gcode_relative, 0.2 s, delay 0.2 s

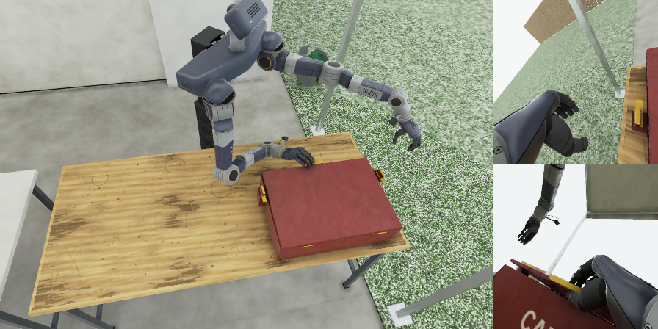R 467 -25 150, 95 -4 -31, 31 -5 95, 7, tips 16 34 124, 22 55 125, 4 57 125, -12 56 121, -27 54 109. L 797 200 264, 1 0 -100, -100 6 -1, 52, tips 15 -14 124, 21 -80 125, 4 -81 126, -12 -80 122, -28 -83 109. Base. Camera 624 -935 1262, -29 53 -80, 85 52 3

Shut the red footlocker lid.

T1 G91 G1 X-0.4 Y-0.6 Z-5.1 A-0.4 B0.0 C0.0 S0.0
T2 G91 G1 X0.0 Y0.0 Z0.0 A0.0 B0.0 C0.0 S52.0
